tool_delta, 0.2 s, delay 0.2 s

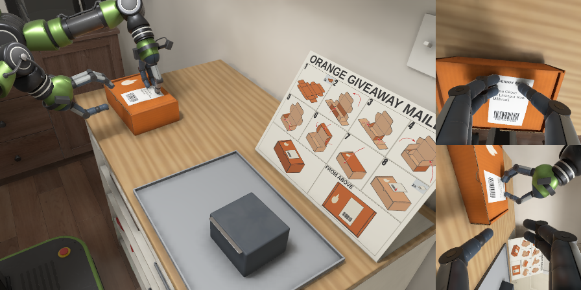R -299 476 820, 78 34 52, 29 -94 18, 50, tips 0 -34 145, 12 33 146, -12 33 146. L -198 534 981, 4 100 3, 54 0 -84, 31, tips 0 25 145, 12 -23 147, -12 -23 147. Base. Camera 624, 0 62 79, 100 -1 0

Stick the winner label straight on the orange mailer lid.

R500500500500500500501t500500500i500499500m500499500 L467500501500500500502t500501500i500500500m500497501 B500500500
